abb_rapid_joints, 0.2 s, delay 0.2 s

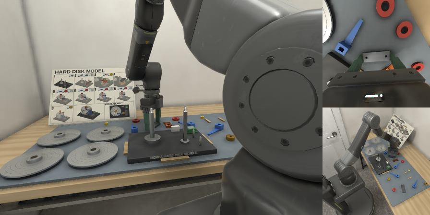R joints -6 54 78 0 47 -36, 615 -8 23, 0 0 -100, 67 -75 0, 78. Torso joints 476. Base. Camera -23 175 261, 92 -32 -24, -34 -94 -3
MoveAbsJ [-5.8,54.2,78.4,0.2,47.4,-36.2], vmax, fine, tool0;
g_MoveTo 77.6;
Set_torso [475.9];
Set_base [0.0,0.0,0.0];

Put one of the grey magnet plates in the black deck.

MoveAbsJ [-4.5,50.2,80.8,0.3,49.2,-29.9], vmax, fine, tool0;
g_MoveTo 68.7;
Set_base [-0.1,0.0,0.0];
